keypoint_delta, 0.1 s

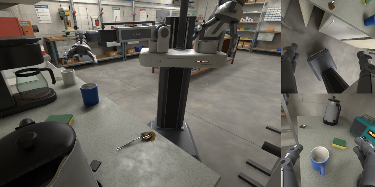R -286 171 701, 25 37 -90, -92 -20 -34, 116, tips 0 -67 146, 12 66 147, -12 66 147. L 282 79 609, -42 90 -12, -81 -30 51, 126, tips 0 75 145, 12 -74 147, -12 -74 147. Camera 377, 0 44 90, 100 0 0

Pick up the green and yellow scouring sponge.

R497507448481517499491537519t500499500i500500499m500500499 L500500500
